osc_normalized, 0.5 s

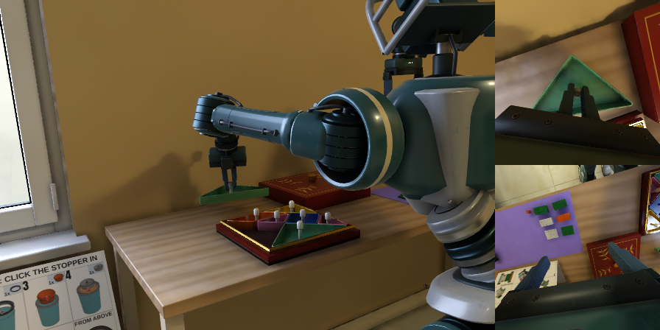R 383 -291 320, 0 0 -100, 0 100 0, 110. L 645 176 90, 25 -15 -96, -51 -86 0, 14. Base. Camera -519 725 404, 87 -46 -20, -48 -88 -6

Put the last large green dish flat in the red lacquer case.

[0.000, 0.000, 0.000, 0.000, 0.000, 0.000, -1.00, -0.620, 0.113, 0.131, -0.010, 0.000, -0.792, 1.00, 0.000, 0.000, 0.000]
